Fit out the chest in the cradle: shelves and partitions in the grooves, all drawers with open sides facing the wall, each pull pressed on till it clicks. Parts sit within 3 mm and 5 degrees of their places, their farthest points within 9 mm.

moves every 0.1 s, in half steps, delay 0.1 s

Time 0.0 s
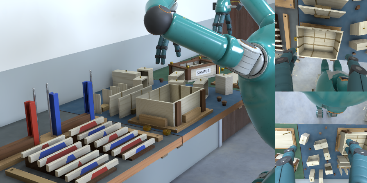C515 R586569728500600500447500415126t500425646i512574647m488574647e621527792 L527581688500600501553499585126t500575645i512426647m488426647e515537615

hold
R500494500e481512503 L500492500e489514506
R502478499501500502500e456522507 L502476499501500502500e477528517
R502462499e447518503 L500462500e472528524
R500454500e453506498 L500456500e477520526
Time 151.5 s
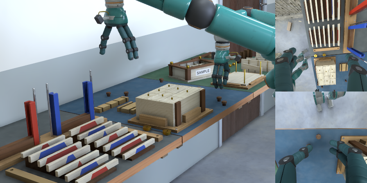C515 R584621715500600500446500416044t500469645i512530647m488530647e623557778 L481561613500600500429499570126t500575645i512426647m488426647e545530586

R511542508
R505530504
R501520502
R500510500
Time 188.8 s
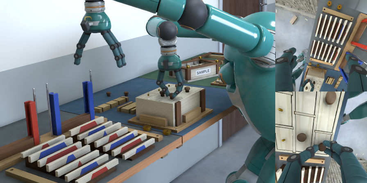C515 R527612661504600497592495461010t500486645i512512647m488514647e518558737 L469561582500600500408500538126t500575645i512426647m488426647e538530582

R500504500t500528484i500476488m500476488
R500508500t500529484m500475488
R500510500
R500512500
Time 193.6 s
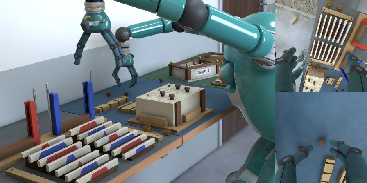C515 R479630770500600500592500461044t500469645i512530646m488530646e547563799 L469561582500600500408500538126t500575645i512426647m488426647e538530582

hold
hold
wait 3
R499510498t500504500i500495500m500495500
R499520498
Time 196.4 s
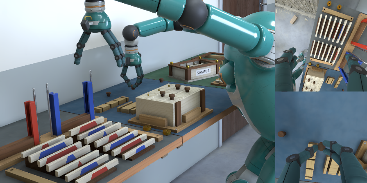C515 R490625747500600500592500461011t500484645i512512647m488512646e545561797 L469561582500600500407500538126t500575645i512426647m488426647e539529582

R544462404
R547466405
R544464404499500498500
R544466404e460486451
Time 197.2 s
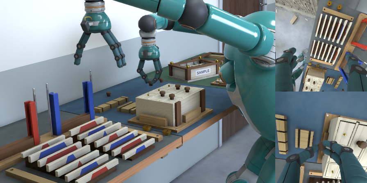C515 R509610706502600499592498462010t500484645i512512647m488512646e531557779 L469561582500600500407500538126t500575645i512426647m488426647e539529582

R533484430
R523496454499500498500
R511504474
R503506489
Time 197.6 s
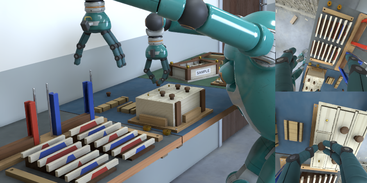C515 R516608693503600499592497462010t500484645i512512647m488512646e525556768 L469561582500600500408500538126t500575645i512426647m488426647e539529582

R501502497
hold
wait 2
R500502500
R499506498504500498500
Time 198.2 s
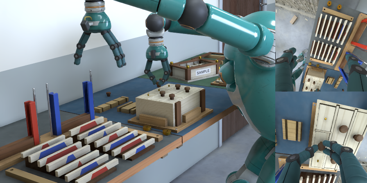C515 R516608692503600498592497462010t500484645i512512647m488512646e524556767 L469561582500600500408500538126t500575645i512426647m488426647e539529582

R499510498
R499510498
R500510500e499496498
R501510502
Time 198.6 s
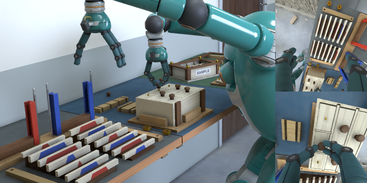C515 R516610692504600500592497462010t500484645i512512647m488512646e524557765 L469561582500600500407500538126t500575645i512426647m488426647e539529582

R501508502
R500504500500500500500
R500504500
hold
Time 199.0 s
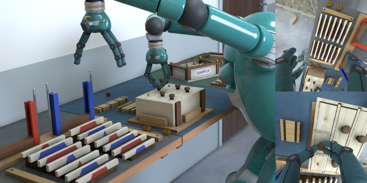C515 R516612692504600500592497462010t500484645i512512647m488512646e524557766 L469561582500600500408500538126t500575645i512426647m488426647e538530582

hold
R500504500
R500508500t500524488i500480490m500482492
R500510500t500528485i500477488m500478490
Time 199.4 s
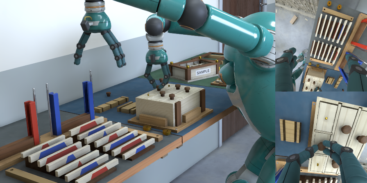C515 R516612692504600500592496462010t500484645i512512647m488512646e524557766 L469561582500600500408500538126t500575645i512426647m488426647e538530582

R500512500t500528484i500476487m500478489
R500514500i500476488
R500516500
hold
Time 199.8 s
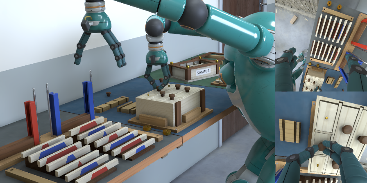C515 R516613692504600500592497462009t500485644i512512646m488511646e524558766 L469561582500600500408500538126t500575645i512426647m488426647e538530582

R500514500
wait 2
R500508500t500515494i500487495m500489496
R500500500t500500501i500499500m500499500
R500500500t500499500i500501500m500501500
R500500500t500498500i500502500m500502500
Rt500497499i500503499m500503499
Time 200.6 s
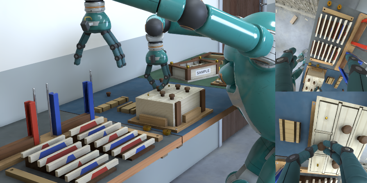C515 R516613692504600500592496462013t500483645i512514647m488513646e523558766 L469561582500600500408500538126t500575645i512426647m488426647e538530582

R500498500t500492500i500510500m500511500
R500486500t500485500i500518500m500519500
R498472501t500489501i500514501m500515501
R497468506t500495500i500507500m500508500
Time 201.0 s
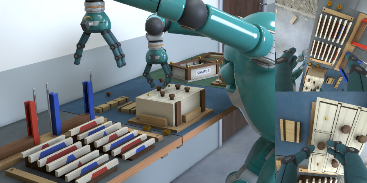C515 R516611692504600500592496462037t500472645i512526647m488526646e523557766 L469561582500600500408500538126t500575645i512426647m488426647e538530582

R490472515501500502500t500499500m500502500
R474486536500500504500
R457500559498500505500
R446510576
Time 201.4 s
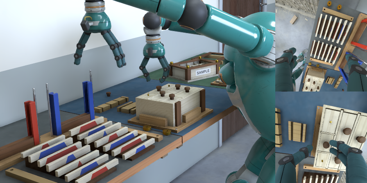C515 R512606697502600500592498462044t500469645i512530647m488530646e525555768 L469561582500600500407500538126t500575645i512426647m488426647e538530582

R440514584499500503500
R437516586e532502551
R437518586
R437520586
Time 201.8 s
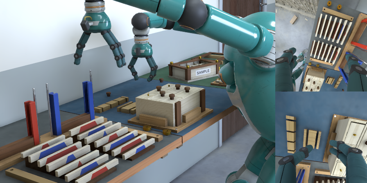C515 R499609715500600499592499462044t500469645i512530647m488530646e532556781 L469561582500600500408500538126t500575645i512426647m488426647e538530582

R437522586
R437522586
R437522586501498502500
R439524585
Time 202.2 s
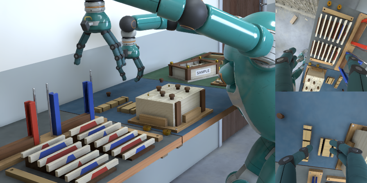C515 R485614734500600500592499462044t500469645i512530646m488530646e536558787 L469561582500600500408500538126t500575645i512426647m488426647e538530582

R439526585e502504504
R438528583
R438528583
R439532582500500500500
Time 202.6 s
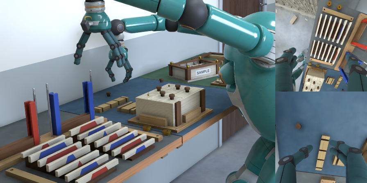C515 R472620752500600500593500462044t500469645i512530646m488530646e537560788 L469561582500600500408500538126t500575645i512426647m488426647e539529582

R442534578
R450534567
R460532553
R475526534501500502500
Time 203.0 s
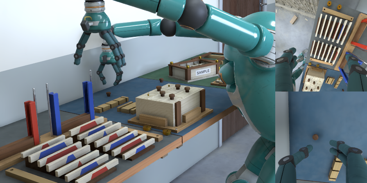C515 R460627768501600500593499463044t500469645i512530646m488530646e533565784 L469561582500600500408500538126t500575645i512426647m488426647e539529582

R486520516
R494510506
R498504501
hold
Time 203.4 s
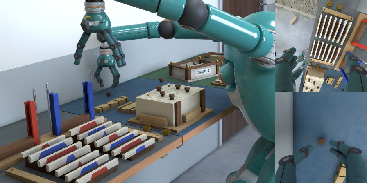C515 R457630771500600500593500463044t500469645i512530646m488530646e531567781 L469561582500600500408500538126t500575645i512426647m488426647e539529582

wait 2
R499510503t500504500i500495500m500495500
R499520503
R498532501t500504500i500495500
R498538501t500504500i500495500m500496500
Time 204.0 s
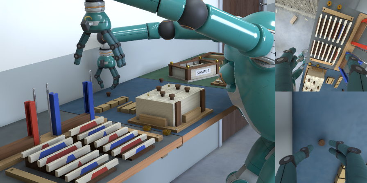C515 R457632772500600500593500463038t500472645i512527646m488527646e531569781 L469561582500600500408500538126t500575645i512426647m488426647e538529582

R500534500t500504500i500495500m500496500
R500520500t500504500i500495500m500496500
R500508500t500504500i500495500m500496500
Rt500504500i500495500m500496500
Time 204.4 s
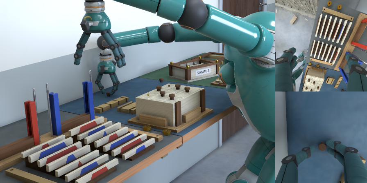C515 R457639772500600500593500463028t500476645i512521646m488523646e531572780 L469561582500600500408500538126t500575645i512426647m488426647e538529582

Rt500504500i500495500m500496500
R500500500t500504500i500495500m500496500
Rt500504500i500495500m500496500
Rt500504500i500495500m500496500
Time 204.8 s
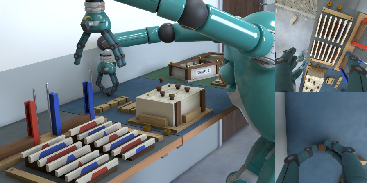C515 R457639772500600500593500463018t500481645i512515647m488518646e531572780 L469561582500600500408500538126t500575645i512426647m488426647e538529582

Rt500501500i500495500m500496500
R500498500i500499500m500499500
R501490497t500507497i500495497m500495498
R503480494t500514494i500490495m500491496
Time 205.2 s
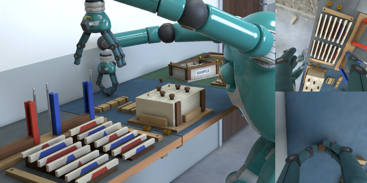C515 R457639772500600500593500463014t500482645i512512647m488515647e531572780 L469561582500600500408500538126t500575645i512426647m488426647e539529582

R514472475t500518492i500487494m500488495e508478516
R524468451m500488495
R535466429
R541464415t500513495i500489496m500489496
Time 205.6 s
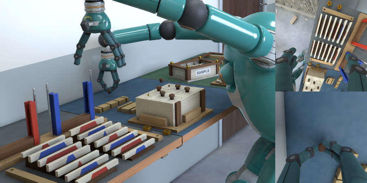C515 R460634766500600500593500463011t500485644i512511646m488515646e532568783 L469561582500600500408500538126t500575645i512426647m488426647e538530582

R547466409499500498500t500510496i500492497m500492497
R546466408t500512495i500490496m500490496
R546468408t500514494i500489495m500489495e493482490
R546470408t500512495i500490496m500490496e491482487
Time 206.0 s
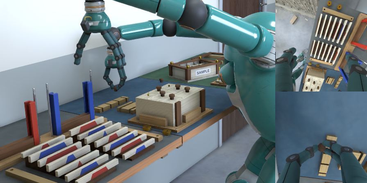C515 R469626747500600500593500462011t500485644i512511646m488515646e534565785 L469561582500600500408500538126t500575645i512426647m488426647e538530582

R546470408498500496500t500510496i500492497m500492497e488486482
R546472408e481490472
R545470406
R545472406
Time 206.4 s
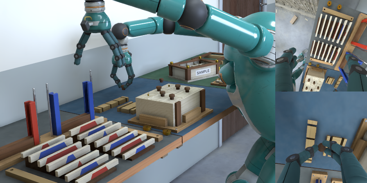C515 R479620727501600499593499462011t500485644i512511646m488515646e531562781 L469561582500600500408500538126t500575645i512426647m488426647e538530582

R546472408
R546474408
R545474406499500498500
R545474406e474484439
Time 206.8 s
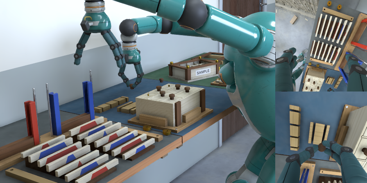C515 R489614707501600499593499462011t500485644i512511646m488515646e526560772 L469561582500600500408500538126t500575645i512426647m488426647e538530582

R548478407e476480433
R544480409499498498500
R539486420
R532490436499500498500
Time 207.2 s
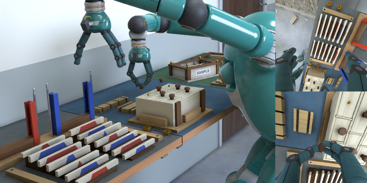C515 R499609687502600499593498463011t500485644i512511646m488515646e521557758 L469561582500600500408500538126t500575645i512426647m488426647e538529582

R522498457
R512504476
R503506489
R501502497
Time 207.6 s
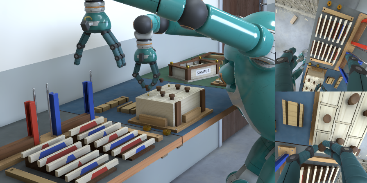C515 R504608677503600499593497463011t500485644i512511646m488515646e519557750 L469561582500600500408500538126t500575645i512426647m488426647e538529582

hold
hold
hold
R500504500
R501508502
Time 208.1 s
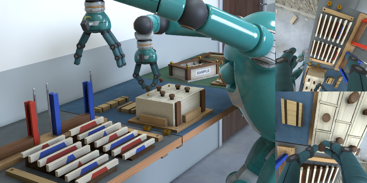C515 R505608676503600498593497463011t500485644i512511646m488515646e519557750 L469561582500600500408500538126t500575645i512426647m488426647e539529582

R501510502
R501510502
R500510500
R498510501
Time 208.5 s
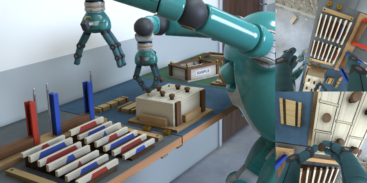C515 R505610677503600498593497463011t500485644i512511646m488515646e519558750 L469561582500600500408500538126t500575645i512426647m488426647e539529582

R498510501
R500510500
hold
hold
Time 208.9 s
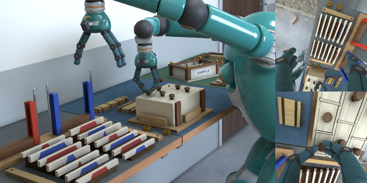C515 R505612677503600498593497463011t500485644i512511646m488515646e519559750 L469561582500600500408500538126t500575645i512426647m488426647e539529582

hold
R500502500t500513495i500490496m500489496
R500506500t500519492i500485494m500485494
R500510500t500519491i500485493m500484494
R500512500t500519491i500484493m500484493
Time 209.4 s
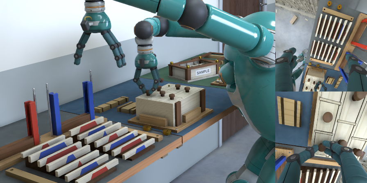C515 R505613677503600498593497463010t500485644i512511646m488515646e519560750 L469561582500600500408500538126t500575645i512426647m488426647e539529582

R500516500502500499500t500522489i500482492m500481492
R500516500t500524487i500480491m500479491
R500516500t500527485i500478489m500477489
hold
